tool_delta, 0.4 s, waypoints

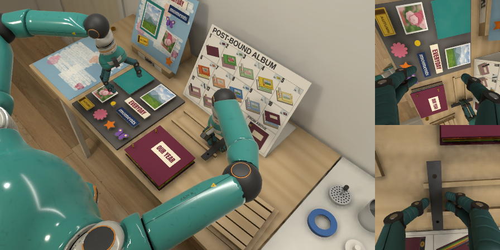R 111 939 648, -1 100 1, -69 -1 72, 30, tips 0 -24 145, 12 23 146, -12 23 146. L -215 792 814, 19 98 5, 86 -19 47, 87, tips 0 56 146, 12 -48 147, -12 -48 147. Base. Camera 963, 0 79 62, 100 -1 0

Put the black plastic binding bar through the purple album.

R500500504501499499499t500501500i500498500m500498500 L500500500500500500468t500486496i500521484m500520484 B500500500
